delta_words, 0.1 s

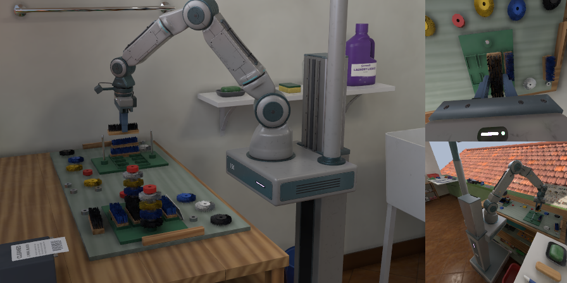R -330 435 1825, -7 99 9, -34 -11 93, 29. Base. Camera 1465, 0 26 97, 100 2 0

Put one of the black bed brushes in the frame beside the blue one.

R right 1 down 49 away 16 tipaway 1 ccw 1 close 29 B500500500
